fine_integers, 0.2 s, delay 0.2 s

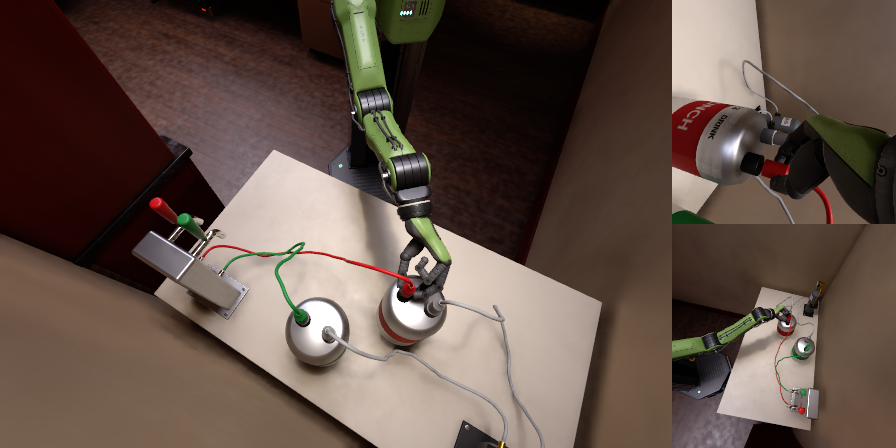R 813 -132 268, 68 -50 -54, 58 81 -2, 17, tips 17 27 125, 24 59 126, 7 59 125, -10 43 56. Base. Camera 949 -280 856, -44 2 -90, 10 99 -3
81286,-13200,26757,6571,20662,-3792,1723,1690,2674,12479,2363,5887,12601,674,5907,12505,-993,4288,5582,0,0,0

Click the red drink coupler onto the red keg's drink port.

81332,-13357,24361,6548,20650,-3827,137,2228,7721,9766,1760,2768,10987,454,3909,11507,-990,4254,5648,1,0,-1
